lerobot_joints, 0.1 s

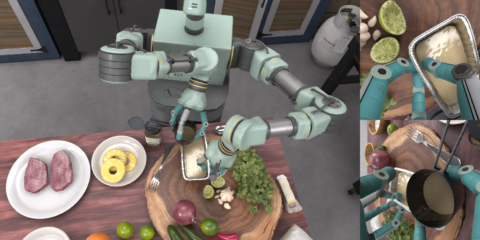R joints 127 -1 -91 130 -137 129 98, 379 10 151, 70 -17 -69, -66 22 -72, 77, tips 0 -45 146, 41 24 147, -41 24 147. L joints 108 37 -90 108 -101 98 -35, 467 104 101, 6 -25 -97, 22 -94 26, 6, tips 0 12 146, 7 -6 146, -9 -8 145. Torso joints 270. Camera 845 38 1019, -51 -5 -86, -12 99 2
{"right_j1.pos": 126.7, "right_j2.pos": -0.7, "right_j3.pos": -90.8, "right_j4.pos": 129.7, "right_j5.pos": -136.7, "right_j6.pos": 128.6, "right_j7.pos": 97.8, "right_grip.pos": 54, "right_thumb_x.pos": 0.0, "right_thumb_y.pos": -44.7, "right_thumb_z.pos": 146.3, "right_index_x.pos": 40.9, "right_index_y.pos": 23.9, "right_index_z.pos": 146.6, "right_middle_x.pos": -40.9, "right_middle_y.pos": 23.9, "right_middle_z.pos": 146.6, "left_j1.pos": 108.2, "left_j2.pos": 37.3, "left_j3.pos": -89.5, "left_j4.pos": 107.7, "left_j5.pos": -101.3, "left_j6.pos": 97.8, "left_j7.pos": -35.0, "left_grip.pos": 4, "left_thumb_x.pos": 0.0, "left_thumb_y.pos": 11.9, "left_thumb_z.pos": 146.2, "left_index_x.pos": 7.4, "left_index_y.pos": -6.0, "left_index_z.pos": 145.6, "left_middle_x.pos": -8.6, "left_middle_y.pos": -7.6, "left_middle_z.pos": 145.2, "t1.pos": 269.8}

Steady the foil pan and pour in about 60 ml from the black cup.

{"right_j1.pos": 126.1, "right_j2.pos": 2.1, "right_j3.pos": -91.0, "right_j4.pos": 131.4, "right_j5.pos": -138.2, "right_j6.pos": 125.2, "right_j7.pos": 94.8, "right_grip.pos": 44, "right_thumb_x.pos": 0.0, "right_thumb_y.pos": -44.9, "right_thumb_z.pos": 146.3, "right_index_x.pos": -2.2, "right_index_y.pos": 15.2, "right_index_z.pos": 131.6, "right_middle_x.pos": 4.0, "right_middle_y.pos": 17.3, "right_middle_z.pos": 131.6, "left_j1.pos": 108.3, "left_j2.pos": 37.2, "left_j3.pos": -89.6, "left_j4.pos": 107.6, "left_j5.pos": -101.4, "left_j6.pos": 97.9, "left_j7.pos": -34.9, "left_grip.pos": 15, "left_thumb_x.pos": 0.0, "left_thumb_y.pos": 22.9, "left_thumb_z.pos": 146.2, "left_index_x.pos": 19.3, "left_index_y.pos": -11.0, "left_index_z.pos": 146.6, "left_middle_x.pos": -19.6, "left_middle_y.pos": -11.6, "left_middle_z.pos": 146.2, "t1.pos": 269.8}
